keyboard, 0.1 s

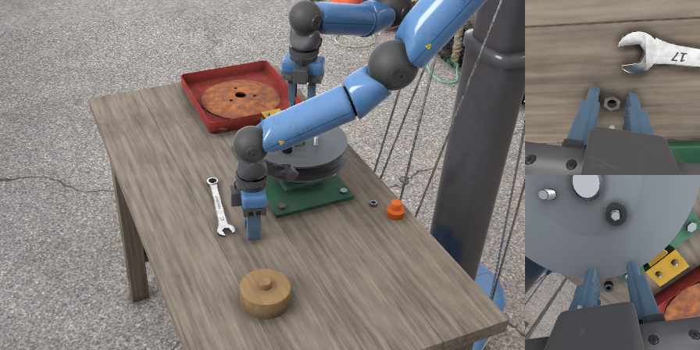R 99 831 1446, 0 100 -1, -98 0 21, 33. L -17 980 1157, 1 100 0, -15 0 99, 30. Base. Camera 994, 0 58 81, 100 -1 0

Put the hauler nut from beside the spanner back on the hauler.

R> d8 f10 w16 e7
